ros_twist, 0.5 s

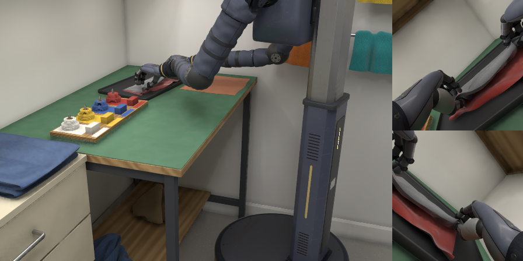R 696 -174 32, 63 7 -77, 75 20 63, 0, tips 16 52 119, 22 61 126, 3 55 124, -12 51 122, -27 53 109. L 660 30 39, 54 6 -84, -84 3 -54, 16, tips 15 -31 124, 21 -61 125, 4 -63 125, -13 -61 122, -27 -61 109. Base. Camera -579 1457 596, 52 -76 -38, -83 -56 0

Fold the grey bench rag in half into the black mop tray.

right_twist: {linear: {x: 0.000, y: 0.000, z: 0.000}, angular: {x: 0.00, y: 0.00, z: 0.00}}
right_gripper: {position: 0.000}
right_thumb: {thumb_x: 0.000, thumb_y: 0.000, thumb_z: 0.000}
right_index: {index_x: 0.000, index_y: 0.000, index_z: 0.000}
right_middle: {middle_x: 0.000, middle_y: 0.000, middle_z: 0.000}
right_ring: {ring_x: 0.000, ring_y: 0.000, ring_z: 0.000}
right_little: {little_x: 0.000, little_y: 0.000, little_z: 0.000}
left_twist: {linear: {x: 0.007, y: -0.001, z: 0.009}, angular: {x: 0.00, y: 0.00, z: 0.00}}
left_gripper: {position: 0.032}
left_thumb: {thumb_x: 0.003, thumb_y: 0.010, thumb_z: 0.000}
left_index: {index_x: 0.000, index_y: -0.015, index_z: 0.001}
left_middle: {middle_x: 0.000, middle_y: -0.010, middle_z: 0.001}
left_ring: {ring_x: 0.000, ring_y: -0.017, ring_z: 0.000}
left_little: {little_x: -0.001, little_y: -0.020, little_z: 0.000}
cmd_vel: {linear: {x: 0.000, y: 0.000}, angular: {z: 0.000}}
